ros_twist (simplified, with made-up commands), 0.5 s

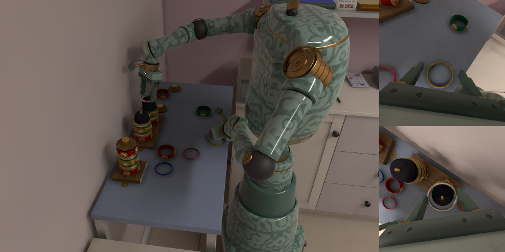R 552 -158 154, 17 11 -98, 54 -84 0, 71. L 263 -14 34, 23 -69 -69, -95 -32 -1, 85. Base. Camera 452 1112 896, -5 -81 -58, -100 7 0

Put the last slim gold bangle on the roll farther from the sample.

right_twist: {linear: {x: -0.001, y: 0.000, z: -0.075}, angular: {x: 0.00, y: 0.00, z: 0.00}}
right_gripper: {position: 0.061}
left_twist: {linear: {x: 0.000, y: 0.000, z: -0.032}, angular: {x: 0.00, y: 0.00, z: 0.00}}
left_gripper: {position: 0.085}
cmd_vel: {linear: {x: 0.000, y: 0.000}, angular: {z: 0.000}}
